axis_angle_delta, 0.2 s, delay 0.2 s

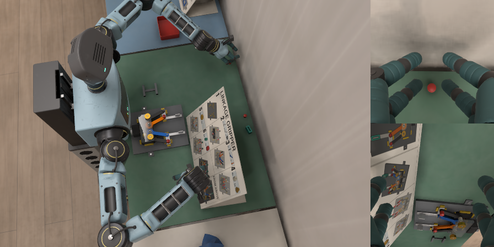R 322 -323 146, -4 26 -96, -99 -17 0, 103, tips 19 -60 131, 19 59 131, -19 60 131, -19 -60 131. L 634 236 73, 71 1 -70, 1 -100 0, 22, tips 19 19 131, 19 -19 131, -19 -20 131, -19 20 131. Base. Camera 275 -578 1371, 5 36 -93, 98 -18 -2

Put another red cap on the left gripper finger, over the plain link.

right position: 0.0 0.0 0.0; gripper: 10.3; thumb: 0.0 0.0 0.0; index: 0.0 0.1 0.0; middle: 0.0 0.1 0.0; ring: 0.0 0.0 0.0
left position: 0.0 0.0 -2.2; rotation: 0.05 0.09 -0.99 0.5; gripper: 2.2; index: 0.0 0.1 0.0; middle: 0.0 0.0 0.0; ring: 0.0 0.0 0.0
base: 0.0 0.0 0.0
